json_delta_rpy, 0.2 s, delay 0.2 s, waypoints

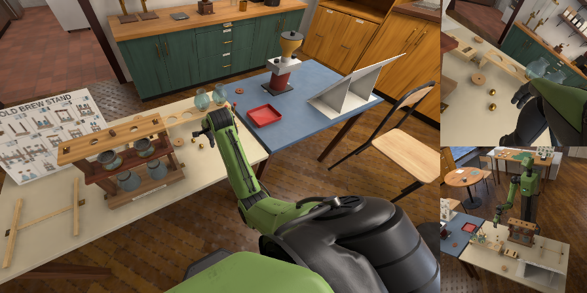R 572 -194 126, 0 -2 -100, 99 -10 0, 64, tips 15 9 125, 23 89 125, 6 86 125, -10 40 66. Base. Head -25 52. Camera 117 -32 685, 56 -26 -79, -42 -91 0

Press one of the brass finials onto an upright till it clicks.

{"arm": {"position": {"x": 66.6, "y": 28.6, "z": -41.1}, "rotation": {"roll": 1.4, "pitch": 0.0, "yaw": 3.9}, "grip": 0.43, "thumb": {"thumb_x": 0.0, "thumb_y": 9.8, "thumb_z": 0.0}, "index": {"index_x": 0.0, "index_y": -14.8, "index_z": 0.2}, "middle": {"middle_x": 0.0, "middle_y": -11.5, "middle_z": 0.0}, "ring": {"ring_x": 0.0, "ring_y": 0.0, "ring_z": 0.1}}, "head": {"pan": 0.3, "tilt": 0.0}}
